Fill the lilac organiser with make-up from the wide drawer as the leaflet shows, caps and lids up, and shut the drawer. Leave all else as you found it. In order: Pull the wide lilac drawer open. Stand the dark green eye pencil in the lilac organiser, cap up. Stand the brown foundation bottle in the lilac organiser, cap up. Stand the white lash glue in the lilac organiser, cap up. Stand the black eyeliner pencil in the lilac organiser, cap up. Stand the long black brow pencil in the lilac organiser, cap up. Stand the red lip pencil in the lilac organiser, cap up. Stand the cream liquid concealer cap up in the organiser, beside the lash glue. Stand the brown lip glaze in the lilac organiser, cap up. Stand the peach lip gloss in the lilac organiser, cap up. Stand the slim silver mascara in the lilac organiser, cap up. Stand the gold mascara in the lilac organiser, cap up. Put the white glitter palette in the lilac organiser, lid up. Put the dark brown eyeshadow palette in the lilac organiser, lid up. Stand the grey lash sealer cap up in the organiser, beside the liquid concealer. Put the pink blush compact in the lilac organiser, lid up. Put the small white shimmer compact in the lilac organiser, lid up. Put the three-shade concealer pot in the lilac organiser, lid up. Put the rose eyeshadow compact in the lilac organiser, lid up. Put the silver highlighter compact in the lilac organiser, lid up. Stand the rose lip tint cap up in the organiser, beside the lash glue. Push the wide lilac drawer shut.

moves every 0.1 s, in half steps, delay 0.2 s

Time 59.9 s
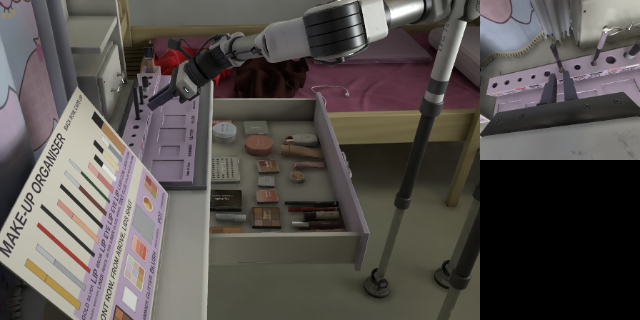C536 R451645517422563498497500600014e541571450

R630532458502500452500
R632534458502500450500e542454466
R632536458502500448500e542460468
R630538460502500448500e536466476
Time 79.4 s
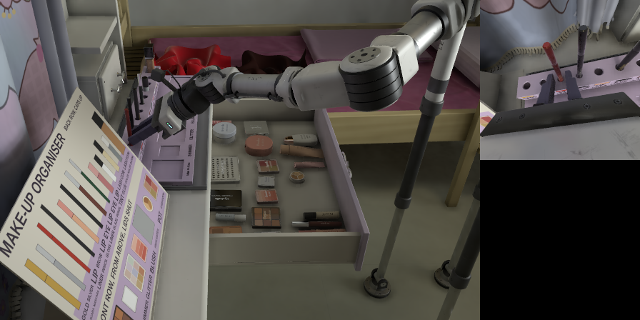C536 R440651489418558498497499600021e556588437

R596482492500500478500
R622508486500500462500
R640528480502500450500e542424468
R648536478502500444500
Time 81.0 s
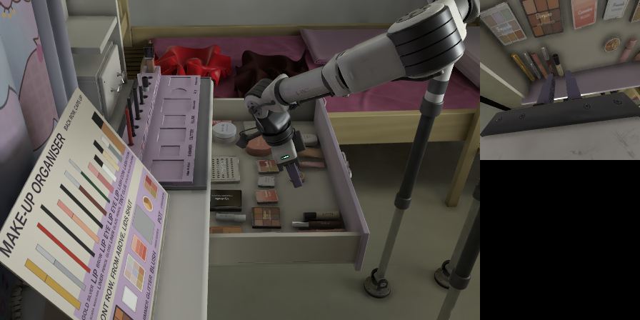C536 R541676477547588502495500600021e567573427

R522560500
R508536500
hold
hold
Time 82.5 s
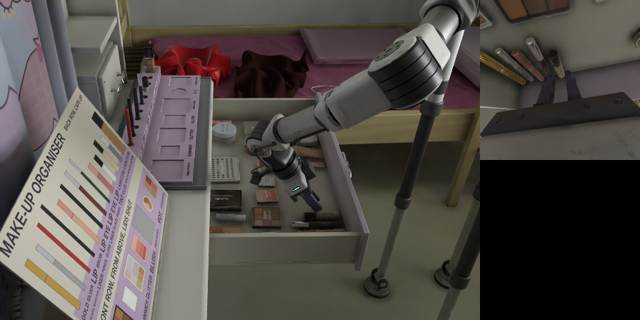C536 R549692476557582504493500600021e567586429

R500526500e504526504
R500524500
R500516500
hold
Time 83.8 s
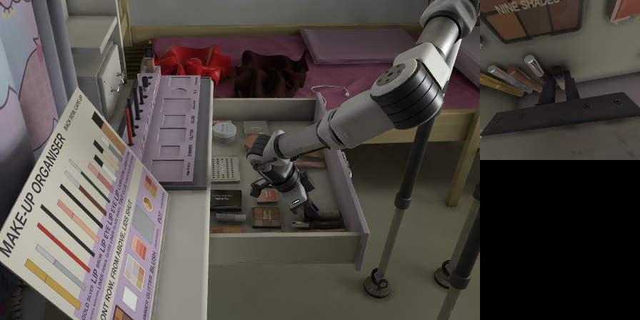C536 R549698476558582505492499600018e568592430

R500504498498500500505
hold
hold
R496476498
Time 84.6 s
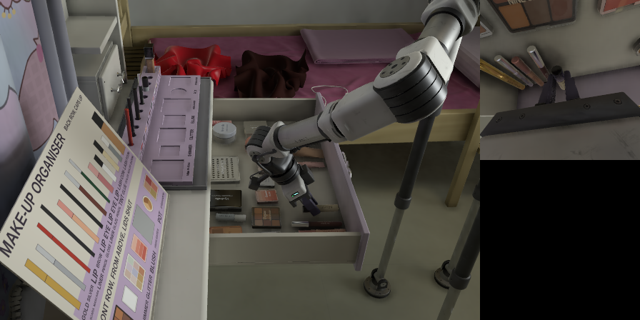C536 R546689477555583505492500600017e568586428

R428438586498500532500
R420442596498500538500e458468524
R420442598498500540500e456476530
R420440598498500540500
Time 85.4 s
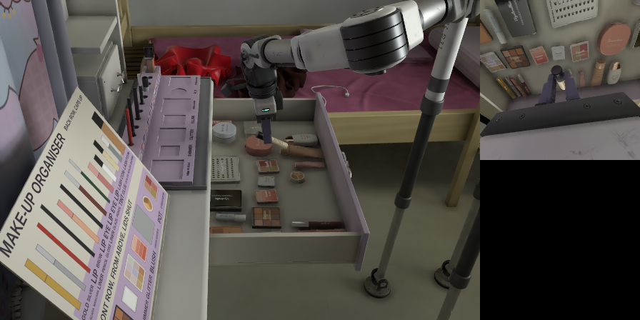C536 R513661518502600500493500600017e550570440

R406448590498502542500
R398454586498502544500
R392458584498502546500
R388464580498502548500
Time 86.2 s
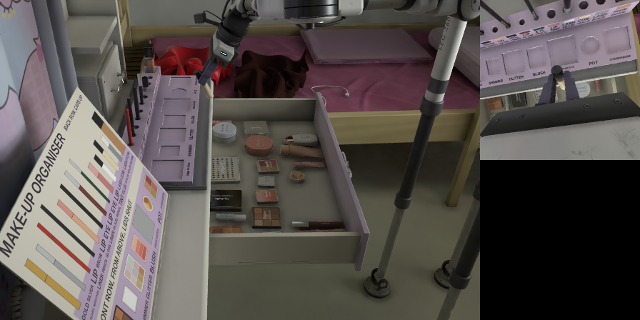C536 R470643553443582498495499600017e528566472

R396474564496502544500e478524576
R408488542498500530500e484524564
R422502520498500518500
R434514504
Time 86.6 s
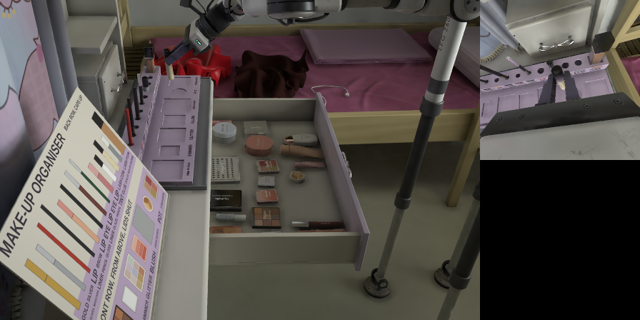C536 R447637567421561497496499600017e523570489

R446518496
R470514492
R490508492
hold
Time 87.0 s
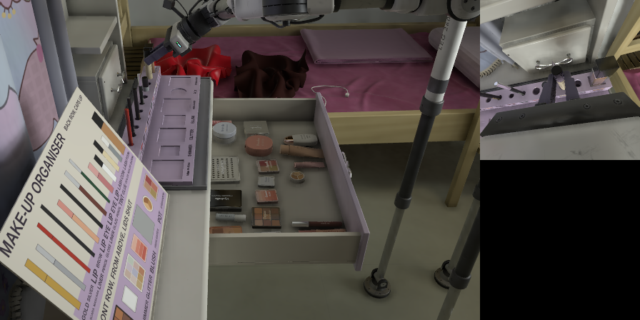C536 R436640568419558498496499600017e522573494

hold
R500502498500500500500
R500500498
R498504498
R498514500
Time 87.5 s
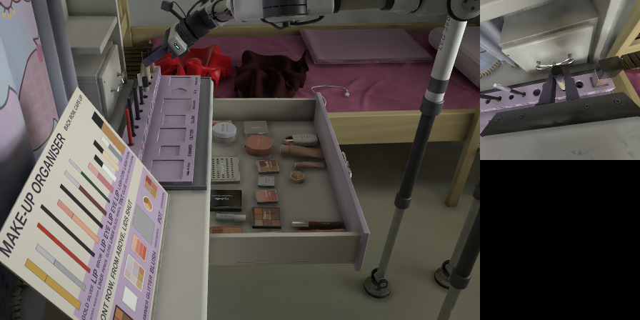C536 R436640567419558498496499600017e522574494

R498520500
R500520500
R500524500
R500530500
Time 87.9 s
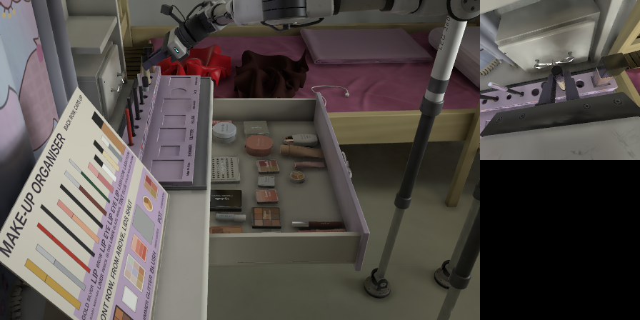C536 R436644567419558497496499600017e522576495

R500534500
R502536500
R502526500500502502500
R500512500
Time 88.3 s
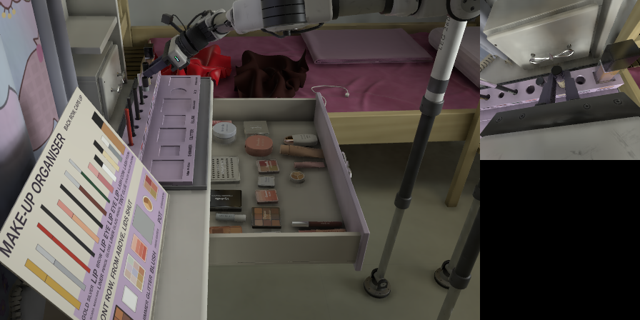C536 R436651567419558497496499600017e523580496

hold
hold
R500506500498500498510
R500506500500500498504
hold
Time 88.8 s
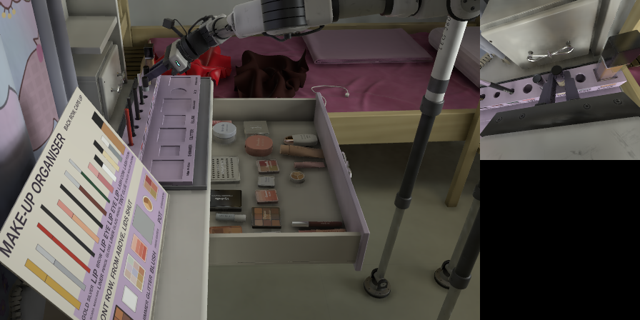C536 R436652567418557498497499600017e523581496

hold
hold
hold
hold
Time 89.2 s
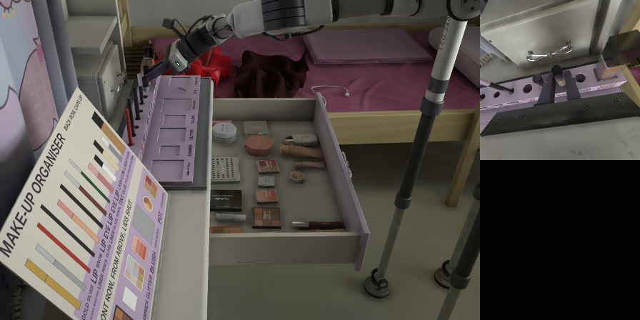C536 R436652567419558498497499600021e523581496

hold
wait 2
R512490500
R530474500
R548464494500500498500
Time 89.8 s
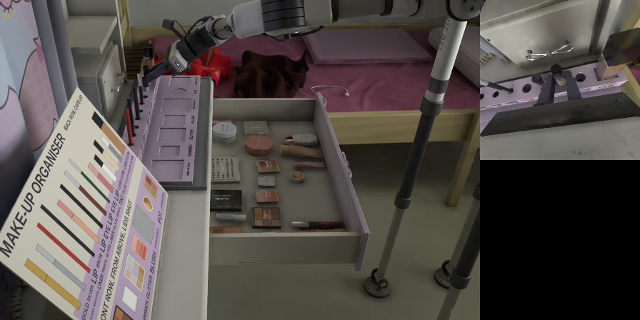C536 R437652567419558498497499600021e523580496

R562464482500500494500
R576480458500498484500
R586504430500498474500
R592520410500500468500
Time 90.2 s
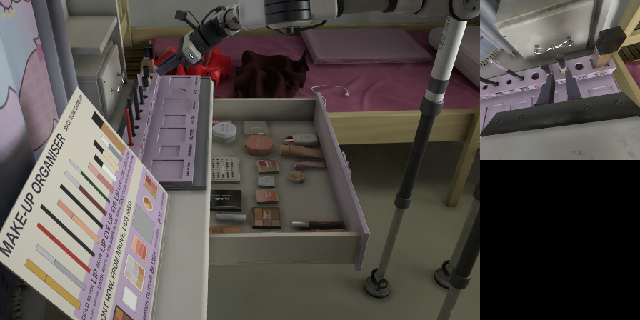C536 R450645563422562498497499600021e524573486

R596524402502500464500
R596524402502500464500
R598524402500500464500e550478408
R598524402500500464500e556480410
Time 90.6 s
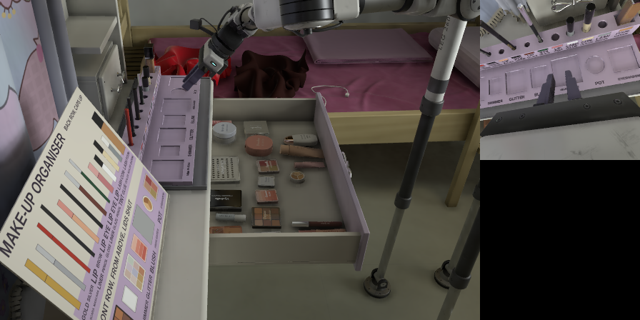C536 R470649543439579499497499600021e532567465

R598524402502500464500
R598524404502500462500
R600530404500500458500
R600534404500500456500
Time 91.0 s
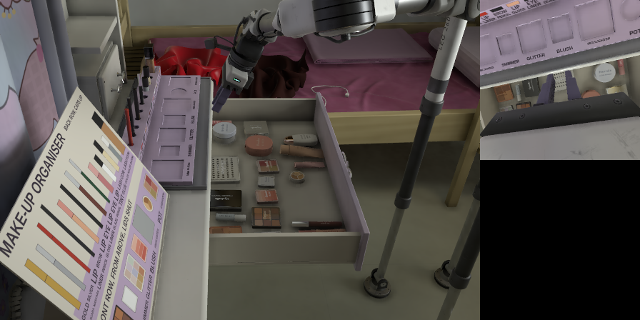C536 R492654522462592500498500600021e545562446

R600540406502500452500e562496444
R600544406502500450500e556508454
R600546408500500448500e548514462
R602546408500500446500
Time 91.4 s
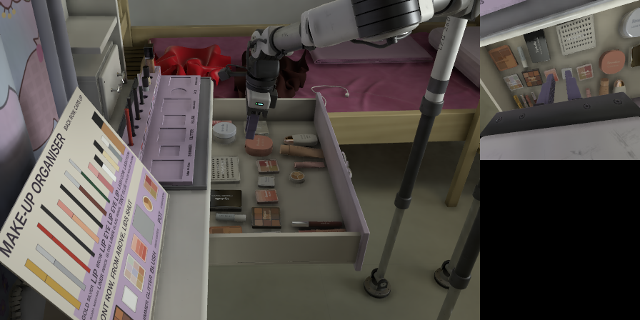C536 R513662501495600500498500600021e558560435

R602546408502500444500
R600546408502500444500
R600544408500500444500
R588548422500500452500
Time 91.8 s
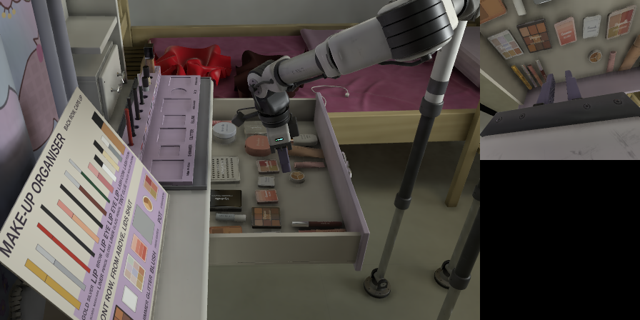C536 R535672482534594501498500600021e566565428

R564560446500500466500
R540564470500500482500e518576492
R524560488e524576492
R512544498498500498500e516556498
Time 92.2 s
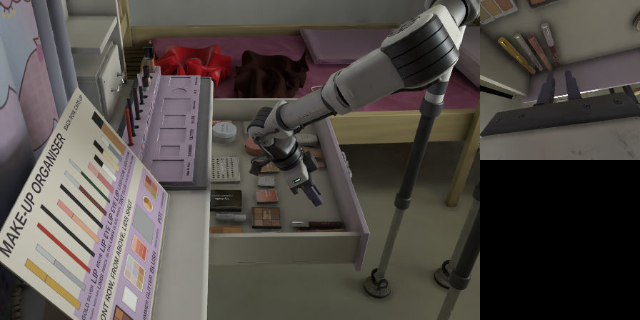C536 R549684470557582502498499600021e569577426

R504522500
hold
hold
hold
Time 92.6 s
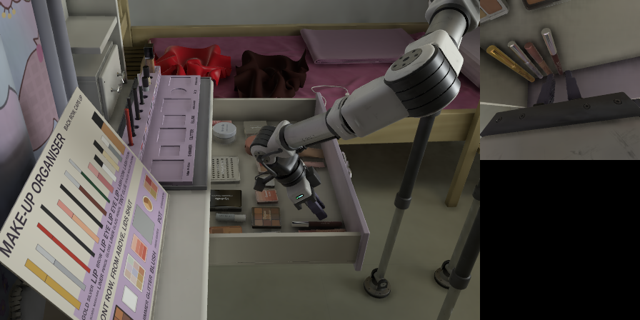C536 R550690469558582501498500600021e571585426

R494518500500502502500
R488536500
R492542500
R498536500
R500520500
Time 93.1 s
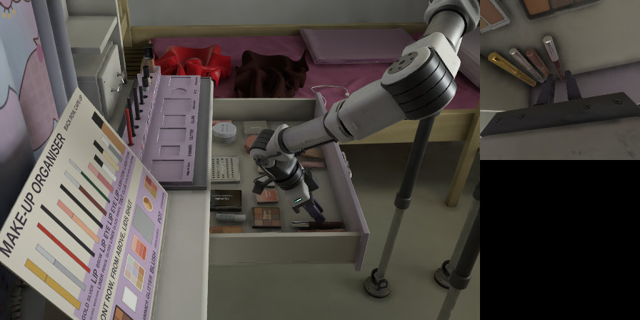C536 R549696469557582501499500600021e569589428

hold
hold
R500502500500500500496
hold
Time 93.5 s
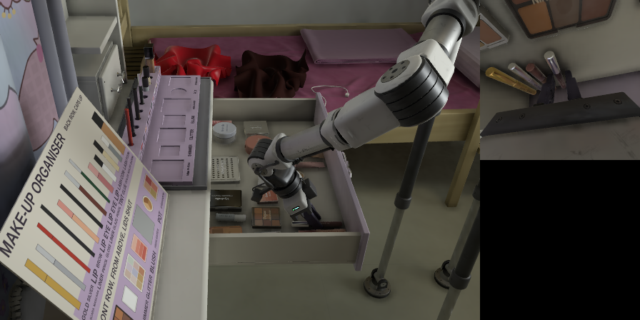C536 R549698469557582501499500600021e569590429

R500502500500500500496
hold
R500502498500500500496
hold
R500502498500500500496
hold
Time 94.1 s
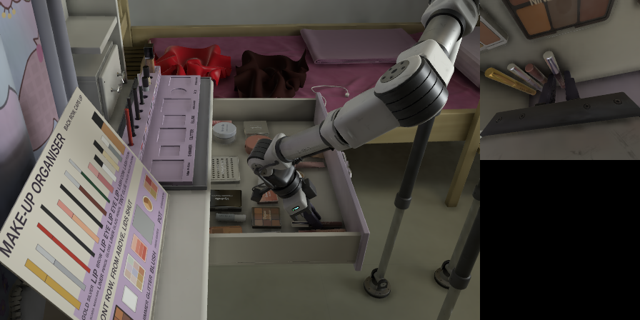C536 R549698469557582501499499600018e569590429

R500502498498500500496
hold
hold
hold
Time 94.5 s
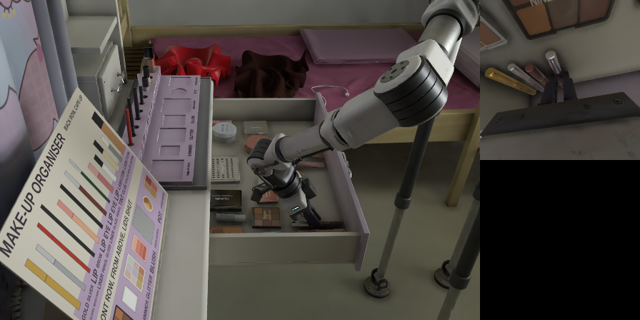C536 R549698469558582501499500600012e569590429

R500502498500500500497
R500502498500500500497
R500502498500500502497
R500502498500500502497
hold
R498486498498500500497
R494458498
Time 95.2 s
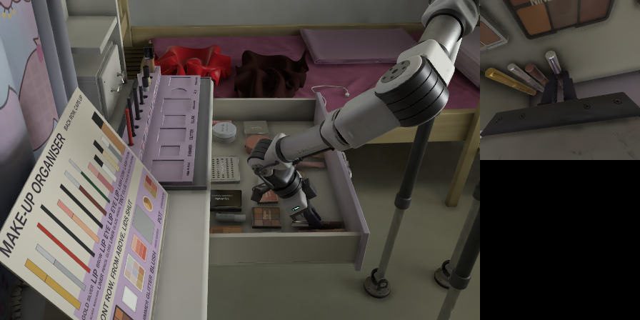C536 R549698469557582501499500600012e569590429

R482434508500500506500
R462422526500500516500
R438422546500500528500
R416424566500498540500
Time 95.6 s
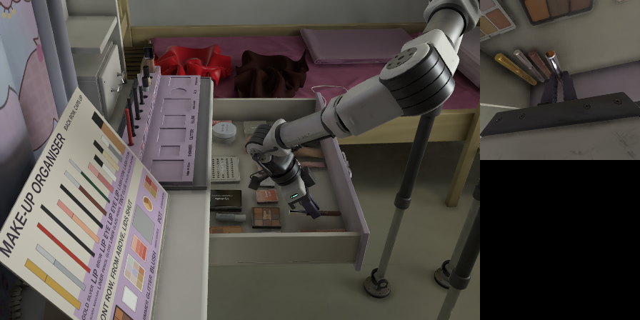C536 R543684473550587500499500600012e570581427

R404424578500498546500
R400424580500500550500e482460510
R396426580500500550500
R396426580500498550500
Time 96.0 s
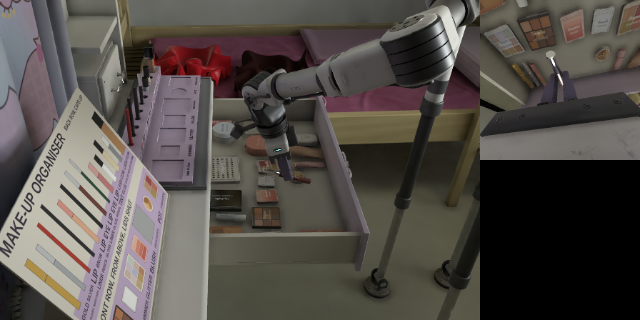C536 R525669487522598500498501600012e566570428

R392428578500498552500
R386434574500500554500
R378442568500500554497
R372450566500500556500e452506540
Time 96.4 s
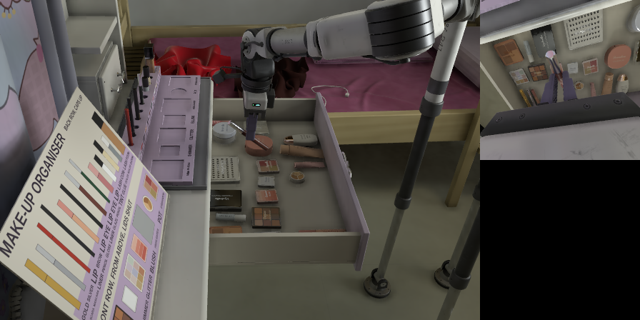C536 R502654504483599499497500600012e558563434

R366456562498500558500e450522542
R362458560498498558500
R364460558498498558500
R368464554498500558500
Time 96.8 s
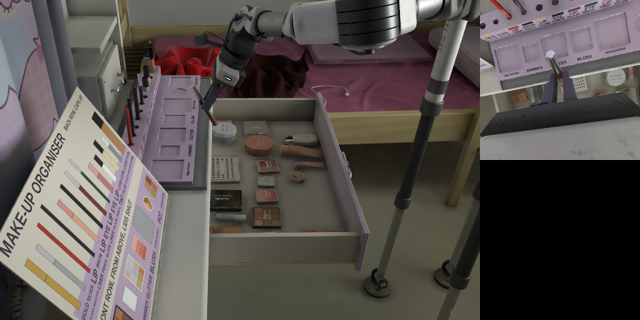C536 R473643518445583499497500600012e547566444

R382474542498500548500
R402490526498500532500
R420506512498500518500
R434518500
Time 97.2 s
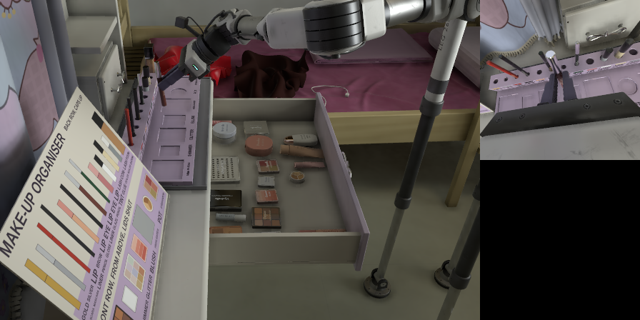C536 R448637528420560498497499600012e537574455

R454520494
R478512494
hold
hold
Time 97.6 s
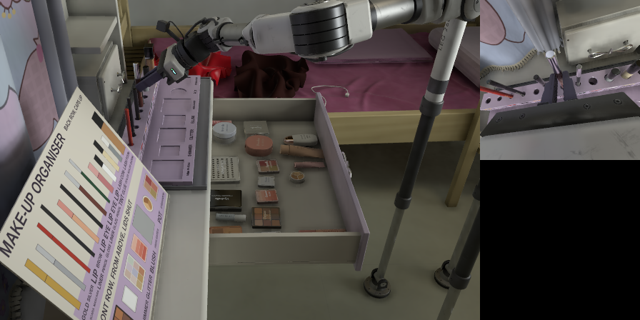C536 R437640528418558498497499600012e534577460

hold
hold
R500502498
R500502498
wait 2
R500510500
R500518500500500502500
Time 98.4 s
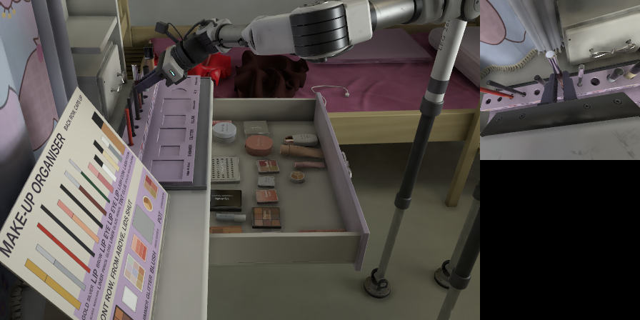C536 R437640528418558498497499600012e534577460

R500520502
R500520500
R502526500
R502534500
